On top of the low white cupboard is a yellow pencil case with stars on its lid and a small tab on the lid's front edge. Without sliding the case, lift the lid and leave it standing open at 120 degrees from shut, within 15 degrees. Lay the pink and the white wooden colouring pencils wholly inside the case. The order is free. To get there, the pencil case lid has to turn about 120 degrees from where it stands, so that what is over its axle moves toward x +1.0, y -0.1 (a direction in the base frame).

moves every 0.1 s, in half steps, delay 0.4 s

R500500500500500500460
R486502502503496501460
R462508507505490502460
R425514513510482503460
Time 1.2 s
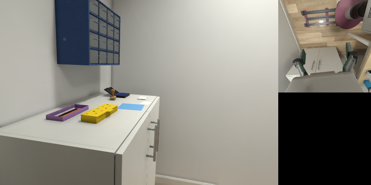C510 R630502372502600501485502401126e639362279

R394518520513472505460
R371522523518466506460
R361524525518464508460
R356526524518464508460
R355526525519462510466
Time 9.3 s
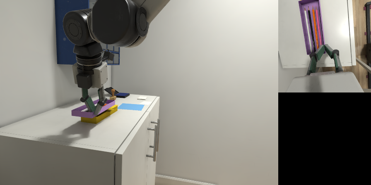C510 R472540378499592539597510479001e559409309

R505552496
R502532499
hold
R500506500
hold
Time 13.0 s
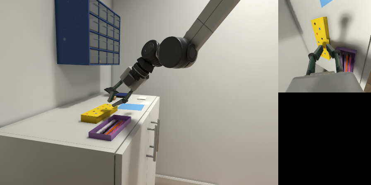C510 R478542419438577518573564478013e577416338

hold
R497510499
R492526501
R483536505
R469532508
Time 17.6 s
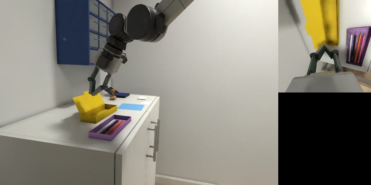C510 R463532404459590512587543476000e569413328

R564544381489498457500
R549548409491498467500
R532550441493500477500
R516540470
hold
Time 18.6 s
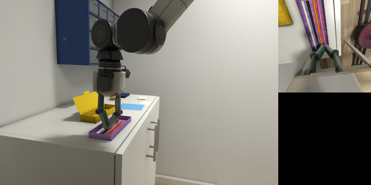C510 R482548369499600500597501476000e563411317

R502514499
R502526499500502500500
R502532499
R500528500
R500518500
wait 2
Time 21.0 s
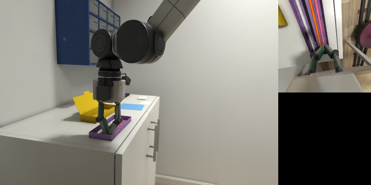C510 R482554369500600500596500472000e561415318

hold
hold
hold
hold
R500500500500500500510
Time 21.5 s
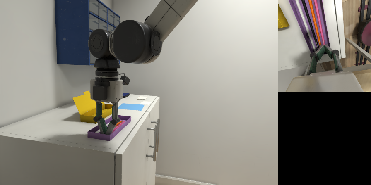C510 R480554370500600500595500468000e560416318

R498500501500498500506
R498502501
R496508502
R498510501
R498512501
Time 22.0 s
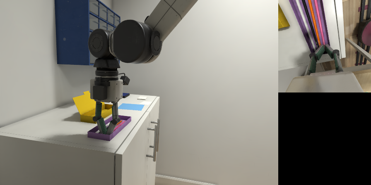C510 R480553370500600500595500468010e560416318

R498512501
hold
hold
hold
hold
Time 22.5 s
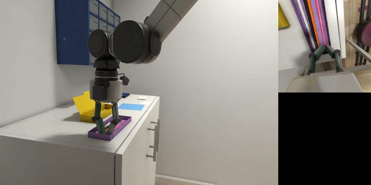C510 R480554370500600500595500469010e560416318

R500504500500500500495
hold
hold
R500504500
hold
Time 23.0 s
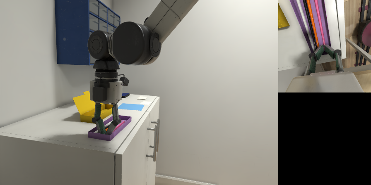C510 R480555370500600500595500469009e559417318

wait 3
R500490500
R499472503
R496450506
R492434516501500502500
R479442539500500506500
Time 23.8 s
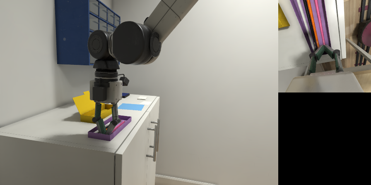C510 R480554370500600500595500469004e559416318

R479464539
hold
hold
hold
R498500501501500502500
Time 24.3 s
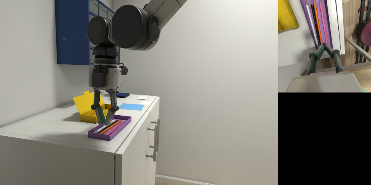C510 R478545373498600500595502469006e562412317

R500500500
hold
R500500500500500500506
R506510493499500498500
R515522483500500496500
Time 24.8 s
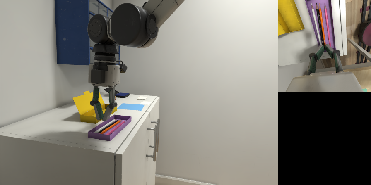C510 R477544376497600500595503469006e562412319

R521534476500500494500
R520542475
R514544481
R509542490499500498500
R505534496
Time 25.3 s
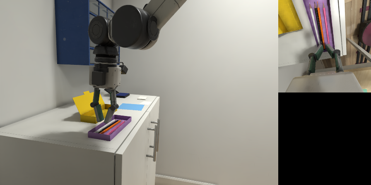C510 R478546374498600500595502469012e562413318

R502526499
hold
hold
hold
R500502500500500500496
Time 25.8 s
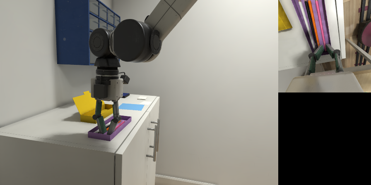C510 R480554372500600500595500469012e560416319

hold
hold
hold
hold
hold
R500502500500500500496
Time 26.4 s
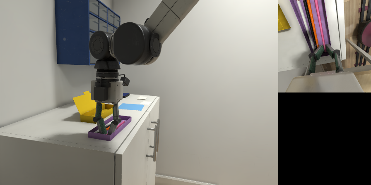C510 R480555371500600500595500469008e560417319

hold
hold
R500498500500500500509
R500494500500500500490
R500482500
R498466501500500500509
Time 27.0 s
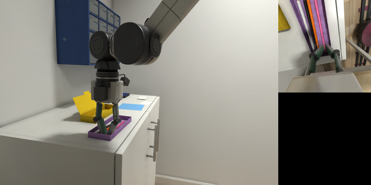C510 R480555371500600500595500469007e560417319

R495452509501500502500
R489440520502500504500
R476446542502498510500
R477466540
R484486528
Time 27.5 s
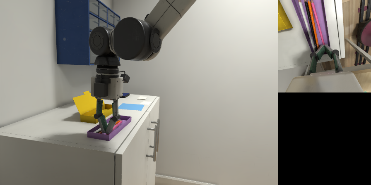C510 R480551372500600500595500469001e560415319

hold
hold
hold
R507512491499496498506
R514524481500492494500
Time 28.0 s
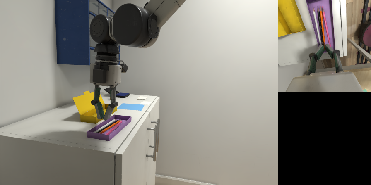C510 R477543377496600501595504470006e563412319

R518536475499490492500
R518540475499490492500
R512540482
R507538491
R503532497
R500526500
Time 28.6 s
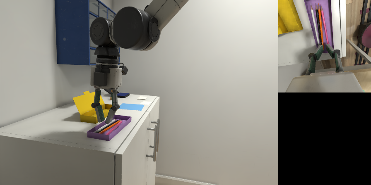C510 R478546375498600500596502473012e562413319

R500518500
R500514500
R500510500
hold
hold
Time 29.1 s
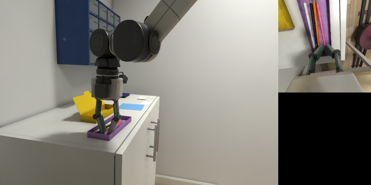C510 R480553373500600500597500476012e560417320

R500504500500500500497
hold
R500506500500500500497
hold
hold
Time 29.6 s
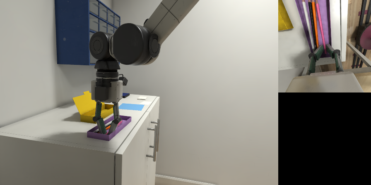C510 R480555373500600500597500476012e560418320

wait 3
R500500500
R500496500
R500490500
R500484500
R500486500
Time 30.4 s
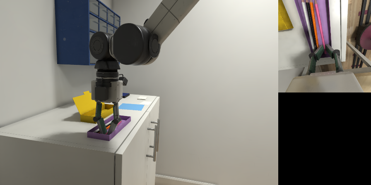C510 R480555373500600500597500476008e560418320

R498492501500500500505
hold
hold
hold
hold
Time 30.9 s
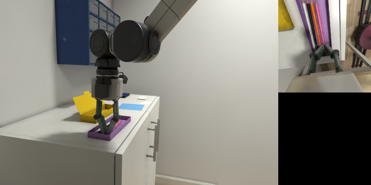C510 R480553373500600500597500476003e560416319

R499500498500500500495
R498500496
R498502496
R500506496
R501508497
R500510500
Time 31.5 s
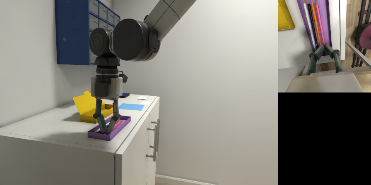C510 R480552373500600500597500476005e560416319

hold
hold
hold
hold
R500500500500500500506
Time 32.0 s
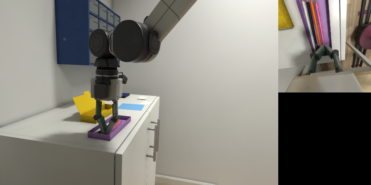C510 R480553373500600500597500476000e560417319

hold
hold
hold
R500504500
R500506500
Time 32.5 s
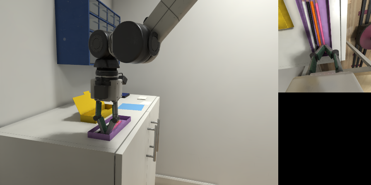C510 R480554373500600500597500476005e560417319

R500508500
R500510500
hold
hold
hold
hold
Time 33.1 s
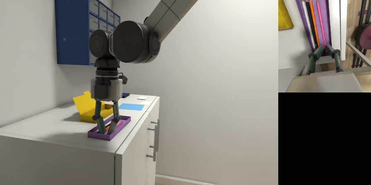C510 R480554373500600500597500476012e560417319

R500502500
hold
R500502500500500500497
hold
hold
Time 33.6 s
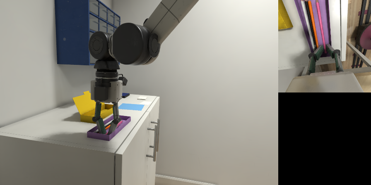C510 R480555373500600500597500476012e559418320

R500502500500500500497
hold
hold
hold
hold
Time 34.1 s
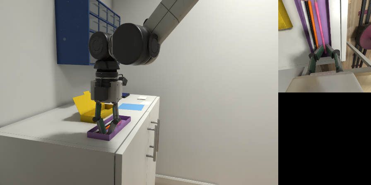C510 R480555373500600500597500476008e559418320

hold
hold
R500496500
R500490500
R500482500
R500478500
R500482500
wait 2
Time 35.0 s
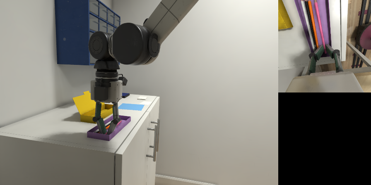C510 R480554373500600500597500476007e560417320

hold
hold
R499478503
R495458509501500502500
R482448531501502508500
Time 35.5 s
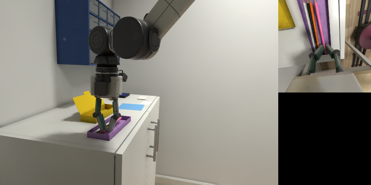C510 R480551373500600500597500476007e561415319

R468456559502502514500
R454472584501502519500
R447484597503504523500
R443492603504504524500
R442496606504504524500
R442496606504504524500
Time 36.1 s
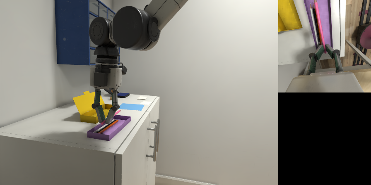C510 R478545376497600500597503475007e563413319

R445500603504504524500
R454510584504504520500
R467520561504502516500
R479520534
hold
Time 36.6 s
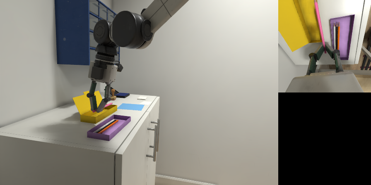C510 R467542396482598502595517473007e563421327

hold
hold
hold
hold
hold
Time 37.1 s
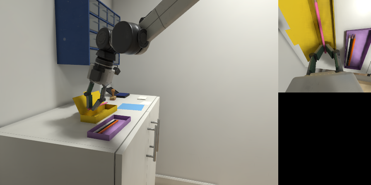C510 R460545408473596504592527472007e562430333

R502500510
R502500521
R504500531
R504500531
R505500522
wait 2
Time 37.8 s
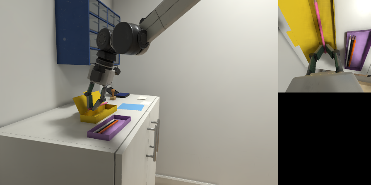C510 R460545409473596504592527472007e562431333

hold
hold
hold
hold
R493508483
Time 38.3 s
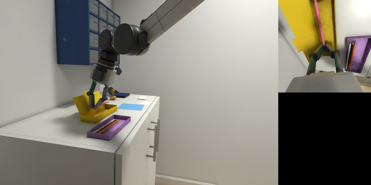C510 R461545414473596504592527472007e563433335

R490518470
R489530468
R493538477
R496536491
R499530498
R500518500
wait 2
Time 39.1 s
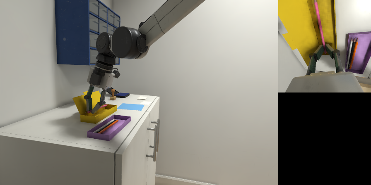C510 R459549409473596504592528472007e561433334

hold
hold
R500500500498500501505
hold
hold
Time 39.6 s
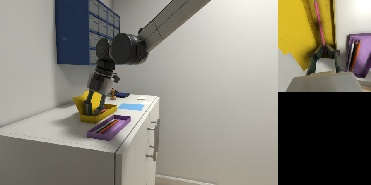C510 R459553409473596504592527472007e560436334

hold
R500494500
R500482500
R504462498501500497500
R509442496500500496500
R532440489499502487500
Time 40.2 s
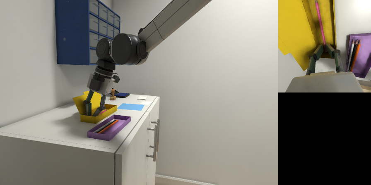C510 R459553409472596503592528472012e560436335

R564460478496502476500
R592484471495504466500
R605500466495504461500
R596514470494504464500
R569530478496502474500
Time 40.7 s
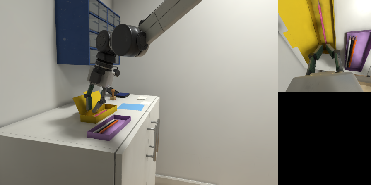C510 R461545409475597503593525472012e562431333

R540534488
R517528495499500492500
hold
hold
R499502498499500498500
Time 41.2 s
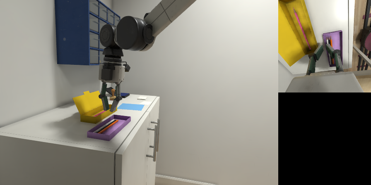C510 R478545403496600501595504469012e564424331

hold
R500500500
hold
hold
R500500500500500500488
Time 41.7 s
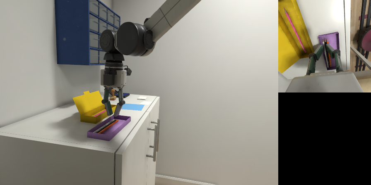C510 R480548402500600500595500469012e563426332

hold
hold
hold
R500506500
R500520500
R500530500500502500500
